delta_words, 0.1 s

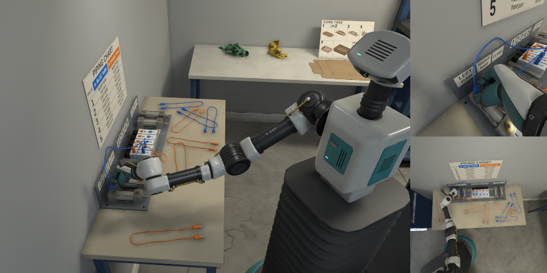R -352 930 859, -58 76 -29, -45 0 89, 0, tips 15 35 124, 16 56 125, 7 44 65, -9 41 58, -21 40 53. Base. Camera 1864, 1 61 79, 100 -2 0

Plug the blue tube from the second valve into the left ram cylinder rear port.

R right 2 down 12 tipaway 0 close 1t506540478i509460473m500500498r499501499l500501499 B500500500
